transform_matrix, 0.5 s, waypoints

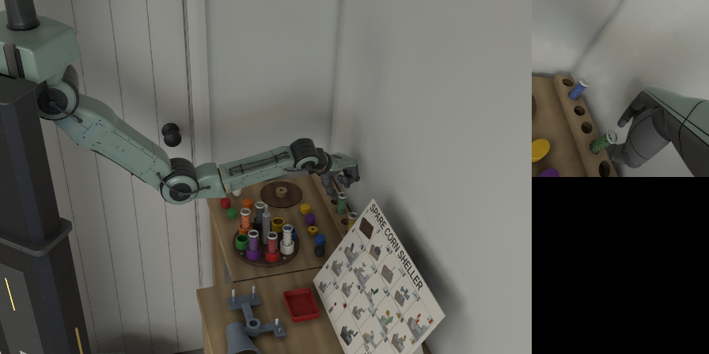R 621 -535 116, 15 -18 -97, 94 -29 20, 22, tips 19 28 149, 20 84 150, 8 53 90, -13 49 80. Base. Camera -1024 -1097 1415, 72 36 -59, 45 -89 1
matrix: 0.315 0.937 0.152 0.621 0.941 -0.286 -0.183 -0.535 -0.128 0.200 -0.971 0.116; gripper: 0.022; thumb: 0.019 0.028 0.149; index: 0.020 0.084 0.150; middle: 0.008 0.053 0.090; ring: -0.013 0.049 0.080
base: 0.000 0.000 0.000

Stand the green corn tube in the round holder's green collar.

matrix: 0.311 0.937 0.156 0.628 0.941 -0.280 -0.192 -0.538 -0.136 0.206 -0.969 0.113; thumb: 0.019 0.027 0.149; middle: 0.008 0.053 0.089; ring: -0.013 0.048 0.079
